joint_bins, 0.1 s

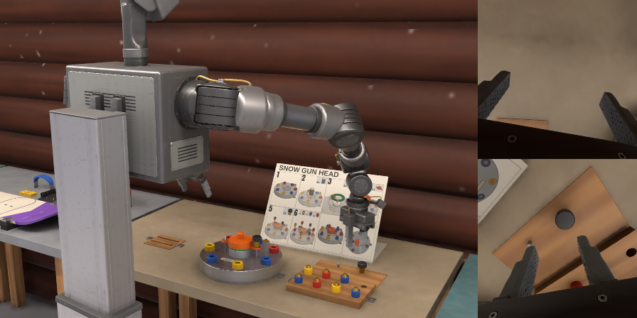R joints 80 27 -126 56 -51 13 -34, 601 -370 93, 0 0 -100, -34 -94 0, 48. L joints 83 39 -115 109 -50 -40 -28, 548 261 174, 47 0 -88, 0 -100 0, 110. Torso joints 927. Base. Camera -961 -1136 788, 76 60 -23, 62 -79 -1

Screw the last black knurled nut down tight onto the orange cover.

122 123 128 113 128 135 105 112 128 128 128 128 128 128 128 255 128 128 128 128
